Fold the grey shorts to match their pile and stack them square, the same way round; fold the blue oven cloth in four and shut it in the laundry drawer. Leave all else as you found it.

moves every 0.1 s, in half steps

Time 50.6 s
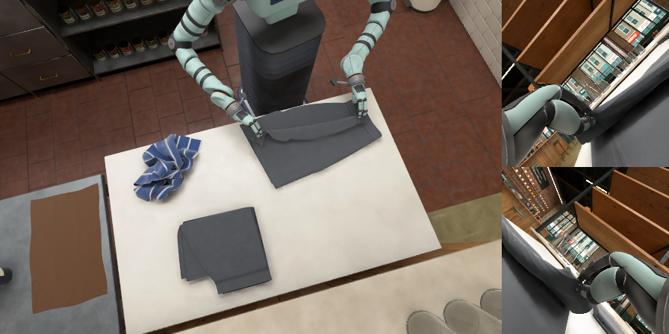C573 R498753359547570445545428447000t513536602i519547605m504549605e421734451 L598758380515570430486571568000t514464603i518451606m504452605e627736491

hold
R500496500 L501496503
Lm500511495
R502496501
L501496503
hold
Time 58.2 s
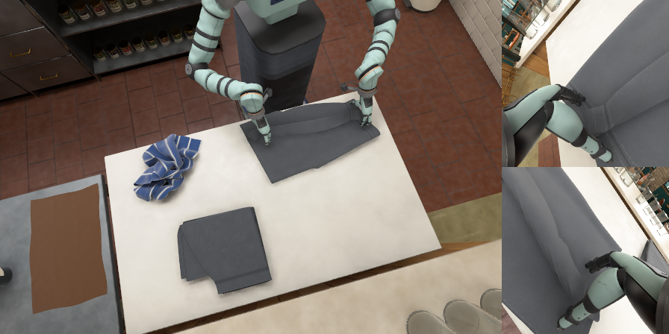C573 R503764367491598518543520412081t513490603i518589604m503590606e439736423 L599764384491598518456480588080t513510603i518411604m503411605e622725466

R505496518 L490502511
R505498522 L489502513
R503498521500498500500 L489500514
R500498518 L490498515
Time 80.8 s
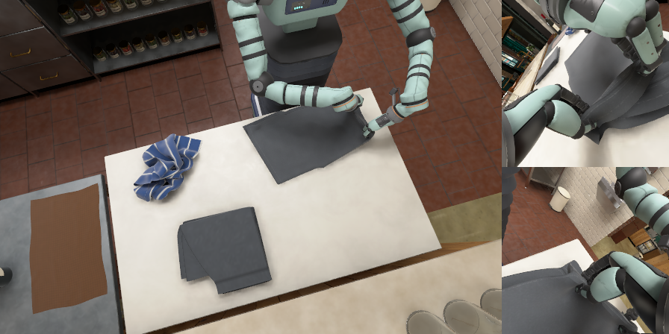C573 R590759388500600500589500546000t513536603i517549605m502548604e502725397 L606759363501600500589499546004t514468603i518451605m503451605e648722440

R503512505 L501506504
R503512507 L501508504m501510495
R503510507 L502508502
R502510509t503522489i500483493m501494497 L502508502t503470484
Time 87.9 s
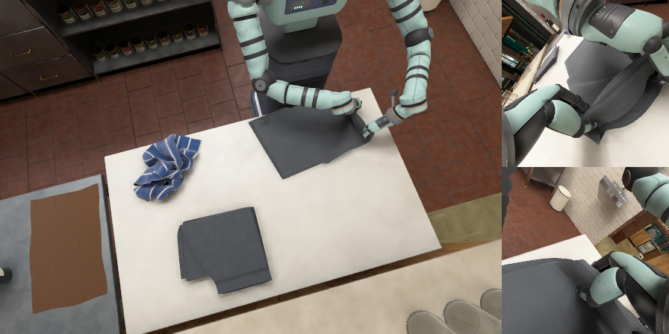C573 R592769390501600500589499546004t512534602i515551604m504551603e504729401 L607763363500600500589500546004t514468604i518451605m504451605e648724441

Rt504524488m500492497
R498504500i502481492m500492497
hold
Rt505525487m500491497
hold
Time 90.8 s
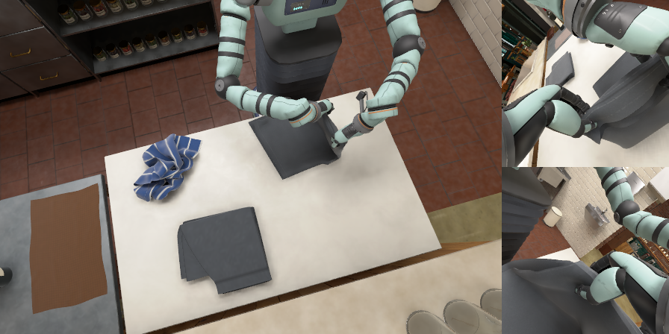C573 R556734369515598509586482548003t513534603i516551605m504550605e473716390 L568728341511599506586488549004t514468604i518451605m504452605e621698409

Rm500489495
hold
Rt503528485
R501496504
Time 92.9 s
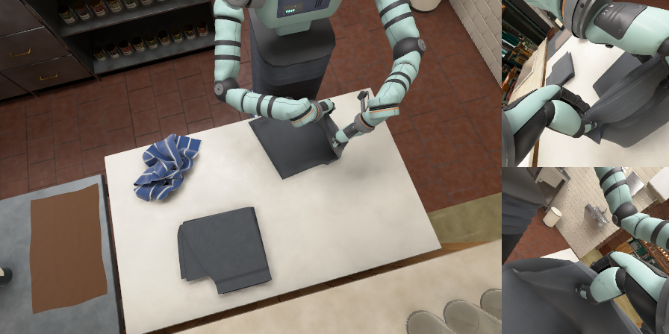C573 R557734370516598509586482548003t513535603i517551605m504550605e471716387 L568728341510599506586488549004t514468604i518451605m504452605e622700408

R526496514498500500500 L528496514e516510512 B503487497
R528496512498498500500 L530496515502498500500 B502487497
R528496514 L529496516 B502486497
R531496517 L533496517 B503486497
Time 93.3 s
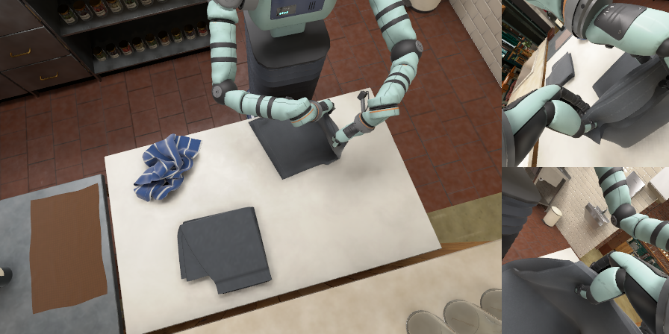C573 R557734370515598508586483548003t513535603i517551605m504550605e470716384 L568728341510599506586488549004t514468604i518451605m504452605e621701408

R531496517500498500500 L534496515500498498500 B503485497
R534498515 L536498515 B503484496
R534498515 L533498517 B503484496
R533496517 L533496517500498500500 B503484497
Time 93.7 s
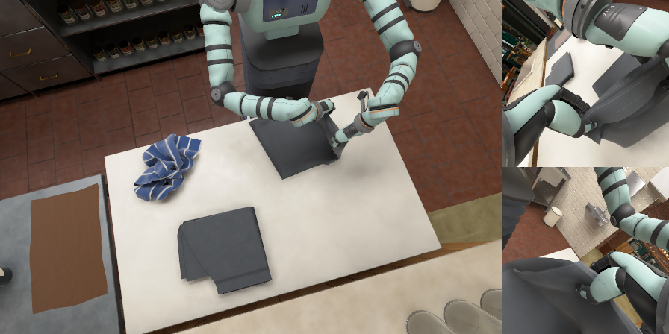C573 R557734370515599508586483548003t513535603i517551605m504550605e469715382 L568728341511599506586488549004t514468604i518451605m504452605e620702408

R533496517500498498500 L537496517 B503484497
R535496517 L537496517 B503484496
R535496517 L535496517 B503483496
R534498516e536502505 L536498517500498500500 B504483496
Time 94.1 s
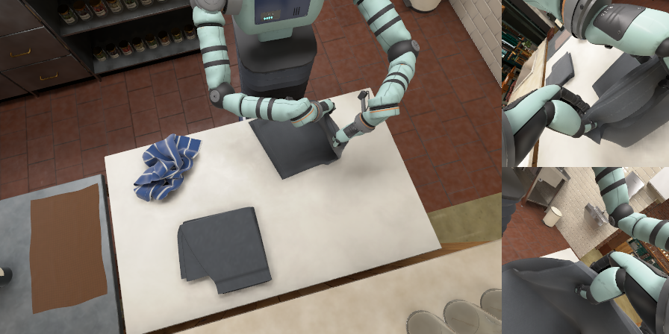C573 R557734370515598509586482548003t513535603i517551606m504550605e468715380 L569728341510599506587488549004t514468604i518451605m504452605e619703409

R532496516498498500500e535502507 L534496516 B504484496
R532496516 L534498514 B503484497
R534496516 L534496516 B503484497
R532496516 L533496518500498498500 B503485496
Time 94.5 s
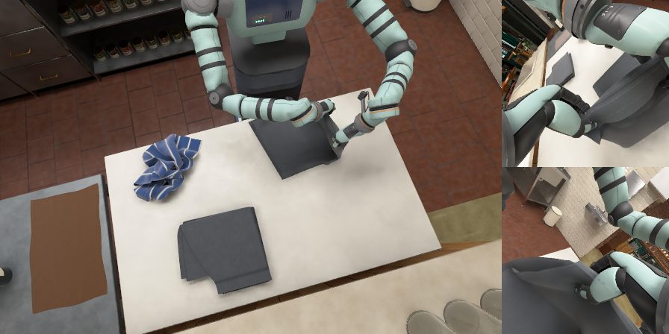C573 R557734370515599508586483548003t513535603i517551606m504550605e467715379 L568728341510599506587488549004t514468604i518451605m504452605e617703410

R530496515500498498500 L532496516 B503486496
R528496515 L530496513500498500500 B502486497
R528496515 L530498513 B502486497
R524496514500500500500 L526496514 B503487497
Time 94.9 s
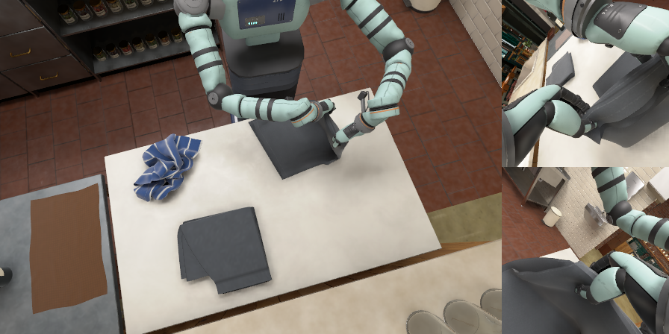C573 R557734370516598509586482548003t513535603i517551606m504550605e466713378 L569728341510599506586488549004t514468604i518451605m504452605e615703411

R522496512 L524494514 B503488498
R522498512 L524496512 B502489498
R520498511498498500500 L520498511502498500500 B502489497
R519496511 L519496511 B502490498
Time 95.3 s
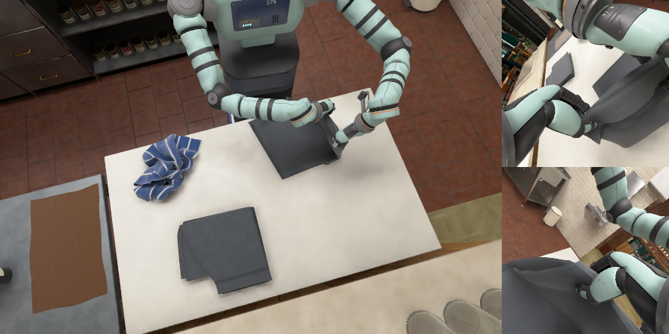C573 R557734370515599508586483548003t513535603i517551606m504550605e466712378 L568728341510599506586488549004t514468604i518451605m504452605e613702411

R515496508 L515496508 B501492498
R513496508 L515496508 B501493498
R511496510 L513496508e501506506 B501494499
R509496507 L509496505 B501495499
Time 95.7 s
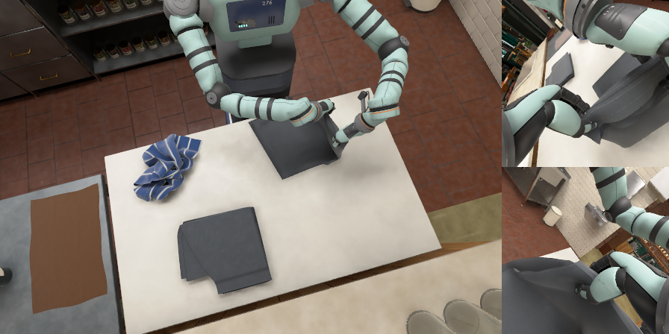C573 R557734370515599508586483548003t513535603i517551606m504550605e465711378 L568728341510599506587488548004t514468604i518451605m504452605e611702412

R505496505 L505498505500498498500 B501496499
R502496502 L503496505 B501497499
R502496502 L501496504
R499496504
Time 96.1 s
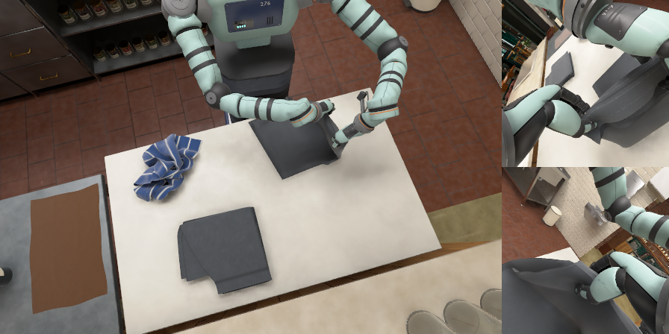C573 R557734369515598508586483548003t513535603i517551606m504550605e465711377 L568728341511599507586488549004t514468604i518451605m504452605e610702412

hold
hold
hold
hold
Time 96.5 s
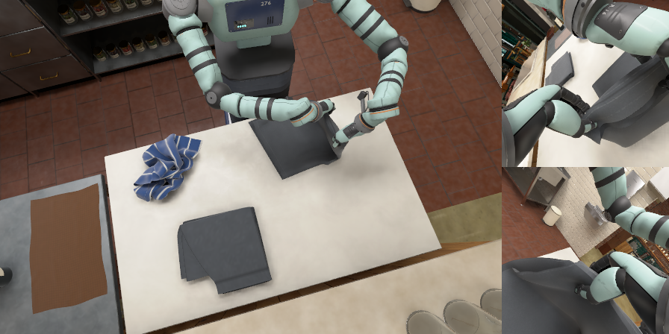C573 R557734370515599508586483548003t513535603i517551606m504550605e465711377 L568728341511599507586488549004t514468604i518451605m504452605e610702412

hold
hold
R488500496503500496500 L486500496501500496500
R479504491503500492500 L475504490503500494500
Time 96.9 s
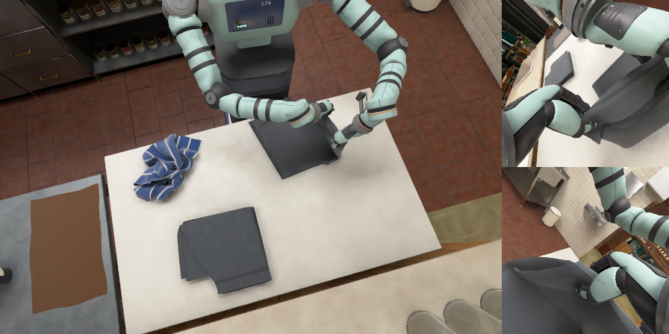C573 R556734369517598509586481547003t513535603i517551606m504550605e464711377 L567729340512599507586486549004t514468604i518451605m504452605e610702411

R471506488505500491500 L468508485503502492500
R468508485505502491500 L464510483503502492500
R468508485506502489500 L462512482503502492500
R466510485508500489500 L462514482503502490500
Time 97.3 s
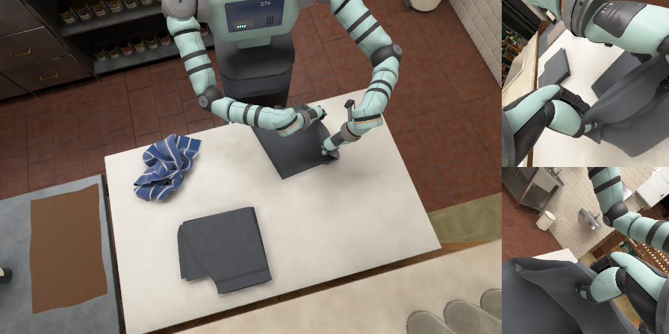C573 R549737365525596513584472546003t513535603i517551606m504550605e458717378 L560732336518598510586479547004t514469604i518451605m504452605e604702405

R464514485508500489500 L460516480503500490500
R462518482506500487500 L458520480503500490500
R462520480506500487500 L456522480505502491500
R462520480508500489500 L455524479503500490500m500510495
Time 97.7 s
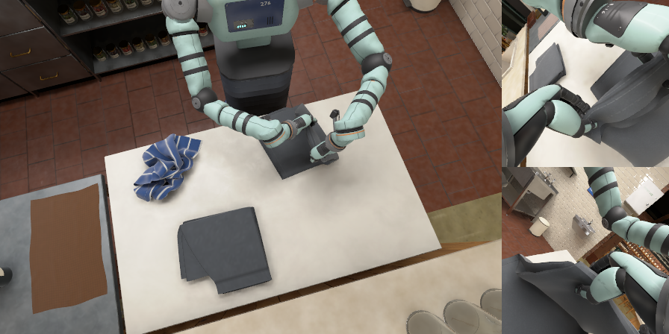C573 R542741361534592518581462544003t513535603i517551606m504550605e451722380 L551737331525596514584471545004t514469604i518452605m504452604e595702397

R462524482506500489500 L457528480503500490500
R462526484506500489500 L458532480503500492500
R464528485506500489500 L460532482503500492500
R464528483506500489500 L460534482501500492500i498521490
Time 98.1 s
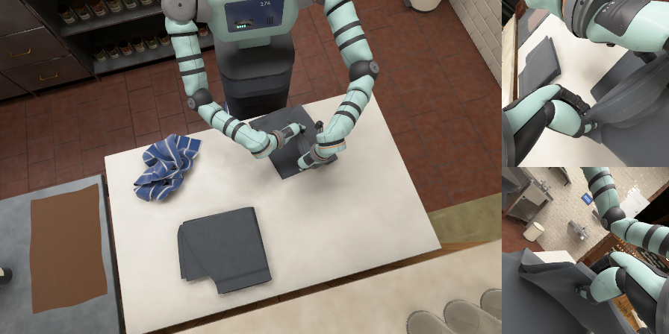C573 R535747357541589522578454542003t513535603i517551606m504550605e446727383 L543744327530594517583466545004t514469604i518452605m503452604e585703392

R466528485505500491500 L462534482501500492500
R468528487505500493500 L464532485503500494500
R469526487503500494500 L468530487503500494500
R471524488503500494500 L470528485501500494500
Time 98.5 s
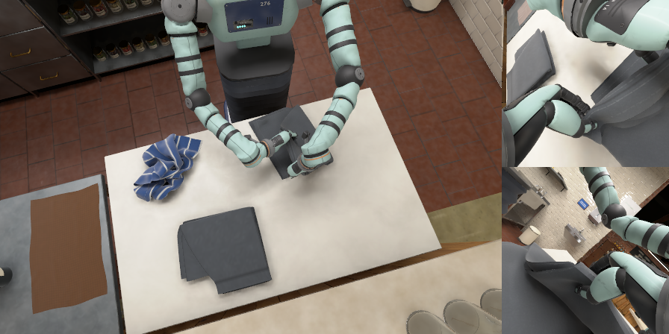C573 R528753354546585525575448540003t513535603i517551606m504550605e444729385 L536752323534592520581460544004t514469604i518452605m503453604e573704388

R475522488503500494500 L471526488501500494500
R477520489 L473522490
R479518491501500496500 L477520491499500496500
R482514495 L481516493501500496500
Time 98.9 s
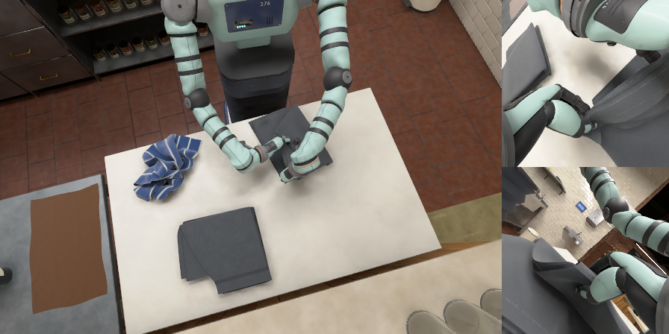C573 R523759351550583527573444539003t513535603i517551606m504550605e443730385 L530759320538590521579457543004t514469604i518452605m503453604e563703385

R490506499 L488508496
R496500501500500500500
R500496502
hold
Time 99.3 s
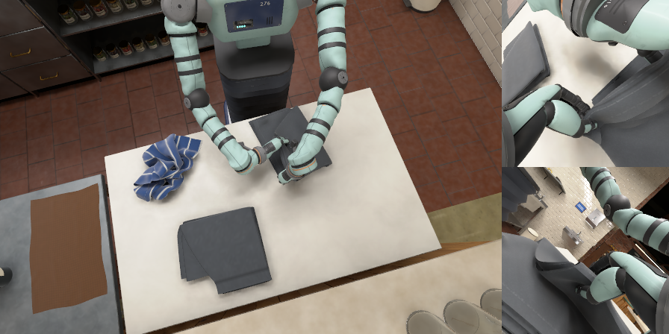C573 R522760350550582527573443539003t513535603i517551606m504550605e443730385 L529760319538590521579456543004t514469604i518452605m503453604e560703385

hold
hold
hold
R496500501500500498500 L498500502
R494504499 L496502501
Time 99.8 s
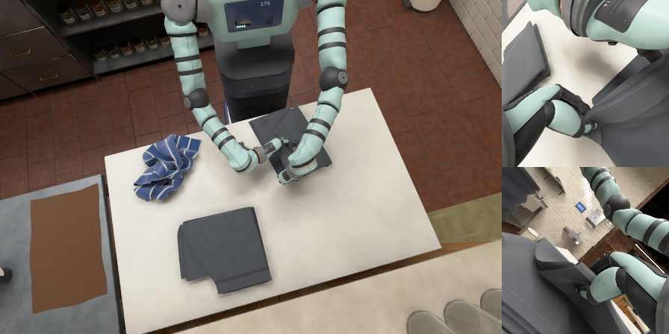C573 R522760350550582527572443539003t513535603i517551606m504550605e443730385 L529760319538590521579456543004t514469604i518452605m503453604e560703385

R494506499503500496500 L494504499
R494504499503500494500 L494506499498502500500
R492506499 L494506501
R494504499501500496500t504527485 L494504501
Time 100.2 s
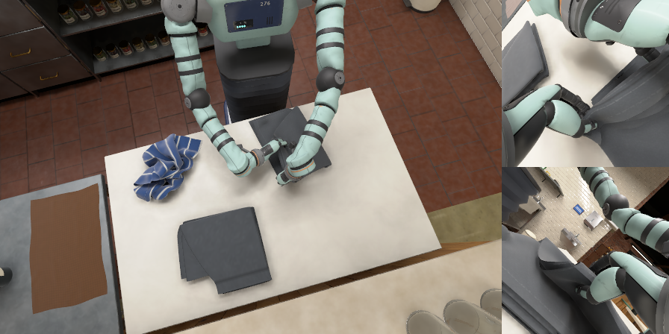C573 R520762349552580528571441538003t513535603i517551606m504550605e443730385 L528762318538590520579456542004t514469604i518452605m503453604e557703384

R496498499t503520490i500482492m500491496 Lt502475488i499516493m501507497
R496494499t501505498i501492497m500497498 L496496501t500490497i500506498m501501500
R496494501t500491502i501502500m499503500 L496494501t499505500i499495500m501494501
R496494501i500501500m499501500 Lt498502500i498497500m500497501
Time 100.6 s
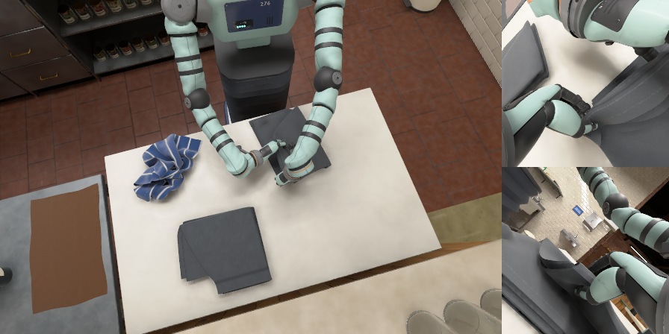C573 R520762349553580529570439538006t513532604i518551605m504551605e443730385 L527763318538590520579457543008t514471605i519451605m503450605e555702384

R496494501t499487501i500507500m499507500 L499494504t498507500i499492500m500492500
R496492501t499494500i500503500m500502500 L498492502t498503500i499496500m500497500
R496494501t499490499i500506500m500506500 L498492502t499508499i500492500m500494500
R496494499t500495499i500501500m500501500 L497494504t500502500i500499500m500499500
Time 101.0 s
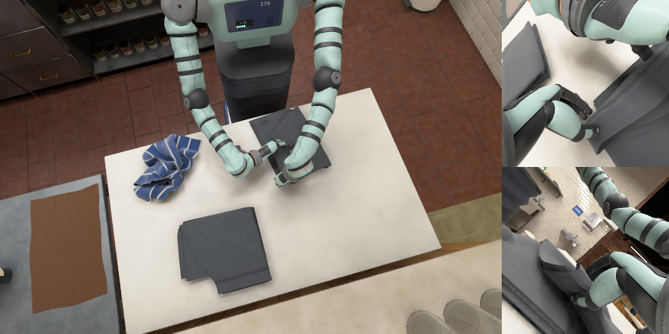C573 R519761349553580529570439538023t512521605i518556606m503556605e442730385 L526762317538590520579457543020t512477605i517444605m503444605e554701384

R496492499t500494500i500506500m500507500 L497494504t500506500i501495500m500494500
Rt501500500i500503500m500503500 L497494504t501502500i500499500m500498500
R498494502t500496500i500508500m500508500 L497492504t501507500i500493500m500493500
R496494501t501500500i500503500m500503500 L498492502t500501500i500499500m500499500
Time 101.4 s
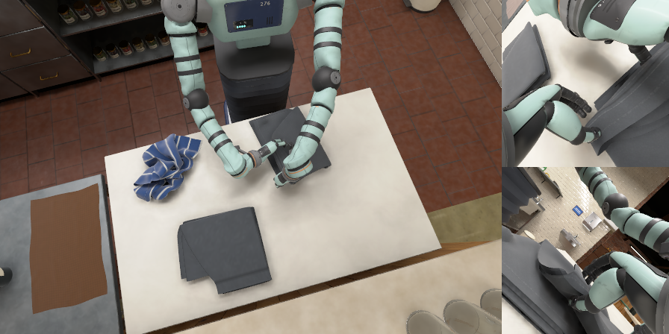C573 R518761348553580529570439538032t513516604i518561606m503560605e442729385 L526762317538590520579457543028t512481605i518440605m503440606e554701384

R496492501t500494500i500507500m500507500 L498494502t500506500i500494500m500494500
R496494501t500490500i500510500m500510500 L497494504t500510500i500490500m500490500
Rt500489500i500511500m500511500 Lt500513500i500487500m500487500
R500496502
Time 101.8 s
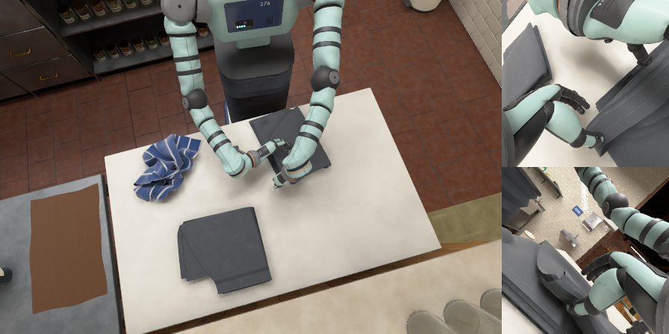C573 R517760348553580529570439538052t513507604i518572606m503572605e441729385 L525761317538590520579457543049t513491605i518429606m503429606e553700383

hold
hold
hold
L499496504
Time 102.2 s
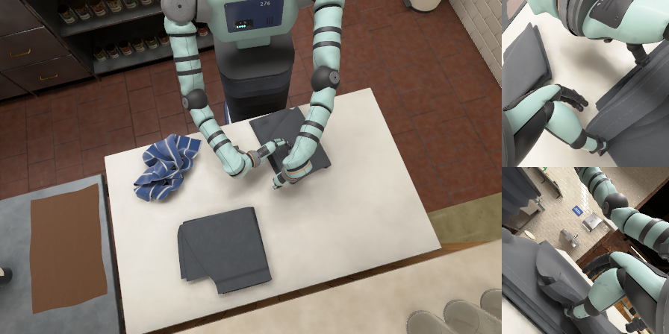C573 R517760348553580529570439538059t513503604i518575606m503575605e441729385 L525761317538590520579457543059t513497605i518425605m503425606e553700383

R500494502499500504500t500497500i500503500m500503500 L501494504498500502500t500501500i500499500m500498500
R498492502497500510500 L503490505497500504500
R497490504492500513500t500495500i500505500m500505500 L506488503497498508500t500502500i500497500m500498500
R495488503492500515500t500495500i500505500m501505500 L508484503495498509500t500502500i500498500
